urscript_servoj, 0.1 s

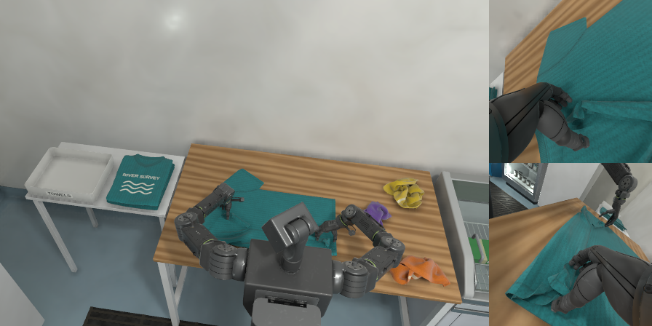R joints 58 43 -81 67 114 -64 -78, 502 -224 37, -15 1 -99, 1 100 0, 66, tips 13 0 105, 18 79 105, 4 78 105, -11 79 102, -23 78 91. L joints 55 40 -70 70 56 -63 41, 580 258 44, -33 -5 -94, -93 -15 34, 65, tips 13 -1 104, 18 -79 105, 3 -78 105, -11 -79 102, -23 -80 90. Torso joints 790. Base. Camera -613 76 1651, 69 6 -72, 13 -99 3
servoj([1.0192, 0.7466, -1.4223, 1.1675, 1.9859, -1.1214, -1.3551]) # right
rq_move(46) # right
set_thumb([0.013, 0.000, 0.105]) # right
set_index([0.018, 0.079, 0.105]) # right
set_middle([0.004, 0.078, 0.105]) # right
set_ring([-0.011, 0.079, 0.102]) # right
set_little([-0.023, 0.078, 0.091]) # right
servoj([0.9556, 0.7046, -1.2229, 1.2257, 0.9701, -1.1049, 0.7153]) # left
rq_move(48) # left
set_thumb([0.013, -0.001, 0.104]) # left
set_index([0.018, -0.079, 0.105]) # left
set_middle([0.003, -0.078, 0.105]) # left
set_ring([-0.011, -0.079, 0.102]) # left
set_little([-0.023, -0.080, 0.090]) # left
set_torso([0.790])
set_base([0.000, 0.000, 0.0000])

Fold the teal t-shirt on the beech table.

servoj([1.0329, 0.7109, -1.4225, 1.0986, 2.0053, -1.1828, -1.3562]) # right
rq_move(44) # right
set_thumb([0.013, -0.001, 0.104]) # right
set_index([0.017, 0.079, 0.105]) # right
set_middle([0.004, 0.079, 0.105]) # right
set_ring([-0.010, 0.079, 0.102]) # right
set_little([-0.024, 0.080, 0.090]) # right
servoj([0.9576, 0.7072, -1.2230, 1.2314, 0.9620, -1.1035, 0.7212]) # left
rq_move(46) # left
set_thumb([0.012, 0.000, 0.104]) # left
set_middle([0.003, -0.079, 0.106]) # left
